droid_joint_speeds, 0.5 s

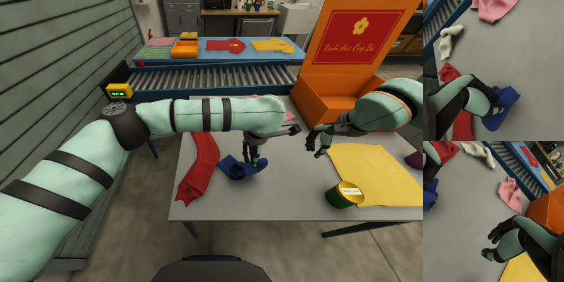R joints 122 97 -111 123 -112 71 -149, 467 -316 119, -31 0 -95, 95 0 -31, 20, tips 13 23 105, 18 56 105, 4 56 105. L joints 104 14 -74 80 117 -110 137, 453 -133 76, -48 -13 -87, -84 -21 50, 2, tips 13 -28 105, 18 -42 106, 3 -42 106. Torso joints 150. Base. Head 0 36. Camera 211 -2 475, 64 0 -77, 0 -100 0

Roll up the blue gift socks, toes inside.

[0.00, 0.00, 0.00, 0.00, 0.00, 0.00, 0.00, 0.75, 0.000, 0.000, 0.000, 0.000, 0.000, 0.000, 0.000, 0.000, 0.000, -0.01, -0.01, 0.04, -0.14, 0.10, -0.01, -0.08, 1.00, 0.000, 0.000, 0.000, 0.000, 0.000, 0.000, 0.000, 0.000, 0.000, 0.000, 0.000, 0.000, 0.000, 0.00, 0.00]
